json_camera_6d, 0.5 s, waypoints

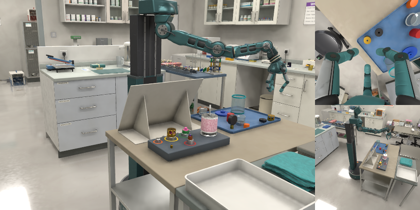R 661 -91 1583, -2 96 26, -85 -15 51, 50, tips 0 -34 153, 29 17 152, -29 17 152. Base. Camera 508, 1 -97 -26
{"arm": {"position": [0.661, -0.091, 1.583], "rotation": [-0.530, 0.214, -0.820, -0.848, -0.153, 0.508], "gripper": 0.050, "thumb": [0.000, -0.034, 0.153], "index": [0.029, 0.017, 0.152], "middle": [-0.029, 0.017, 0.152]}, "base": [0.000, 0.000, 0.000]}

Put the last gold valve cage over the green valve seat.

{"arm": {"position": [0.660, 0.026, 1.615], "rotation": [-0.530, 0.214, -0.820, -0.848, -0.152, 0.508], "gripper": 0.050, "thumb": [0.000, -0.034, 0.152], "index": [0.028, 0.016, 0.152], "middle": [-0.029, 0.017, 0.152]}, "base": [0.000, 0.000, 0.000]}
